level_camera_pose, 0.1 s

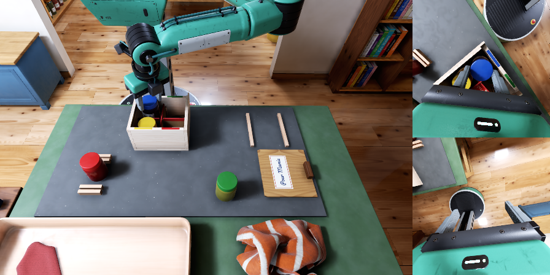R -601 263 654, 0 100 0, -100 0 2, 110. L -163 506 530, -13 98 15, 75 0 66, 53. Camera 624, 1 79 61, 100 -1 0
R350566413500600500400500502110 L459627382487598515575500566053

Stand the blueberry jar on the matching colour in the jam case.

L459631382487598515575500567043
